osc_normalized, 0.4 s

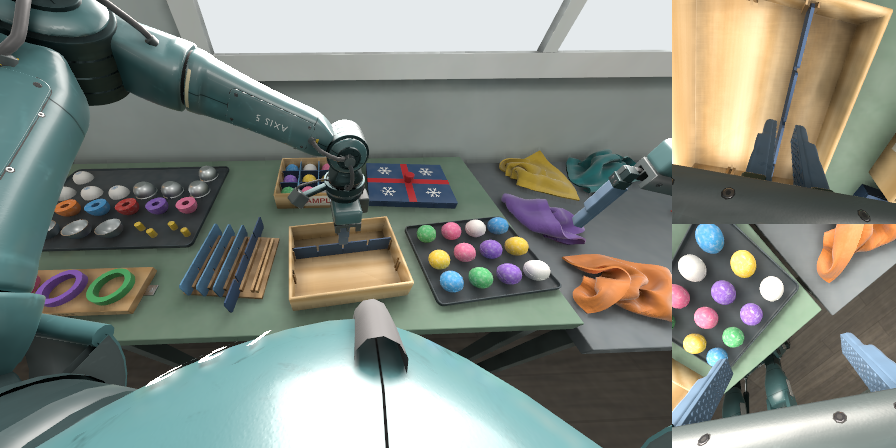R 372 -384 212, -1 0 -100, -35 -94 0, 110. L 419 40 78, 0 0 -100, 96 27 0, 17. Base. Head 8 48. Camera 107 11 459, 66 9 -74, 14 -99 0

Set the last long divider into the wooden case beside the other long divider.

[0.000, 0.000, 0.000, 0.000, 0.000, 0.000, -1.00, -0.093, 0.325, 0.029, -0.002, -0.004, -0.695, 0.44, 0.000, 0.000, 0.000, 0.000, 0.000]
